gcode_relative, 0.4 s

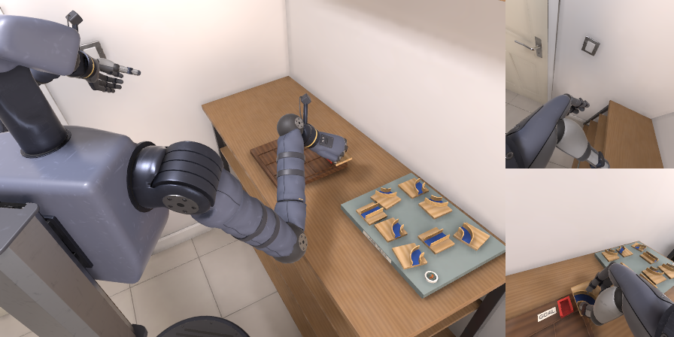R 527 -474 96, 50 -8 -86, -16 -99 0, 10, tips 15 29 124, 16 62 125, 6 45 63, -10 43 56, -22 42 51. L 490 112 396, 61 -55 -57, -44 -83 33, 96, tips 15 12 123, 21 -106 124, 4 -106 125, -13 -107 122, -28 -104 102. Camera -323 -467 795, 72 23 -66, 19 -97 -13

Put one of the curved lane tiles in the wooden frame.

T1 G91 G1 X74.6 Y77.9 Z-2.0 A0.0 B0.0 C0.0 S0.0
